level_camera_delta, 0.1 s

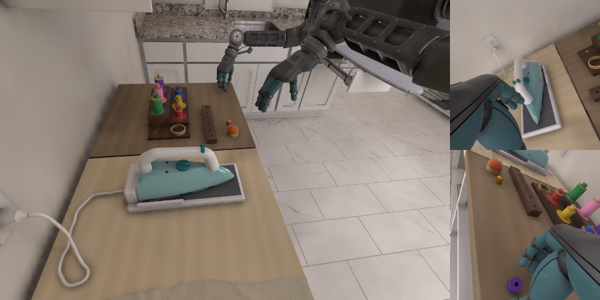R 36 533 1074, 0 100 0, -51 0 -86, 45, tips 15 17 124, 24 77 125, 6 76 125, -10 40 66. L 165 313 554, 0 100 0, 91 0 41, 96, tips 15 12 123, 21 -106 124, 4 -106 125, -13 -107 122. Base. Camera 567, 4 68 73, 100 -6 0

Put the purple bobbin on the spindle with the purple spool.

R500502500500500500495t500506500i500494500m500494500r500500499 B500500500
